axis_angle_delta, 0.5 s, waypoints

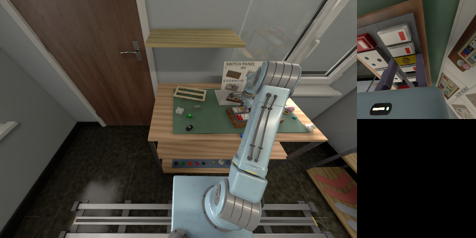R 604 -229 75, -1 0 -100, 99 14 -1, 41. Base. Camera 15 187 637, 64 1 -77, 2 -100 0

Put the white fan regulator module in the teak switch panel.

position: 0.1 0.0 0.0; rotation: 0.02 -1.00 0.00 0.5; gripper: 5.6
base: 0.0 0.0 0.0
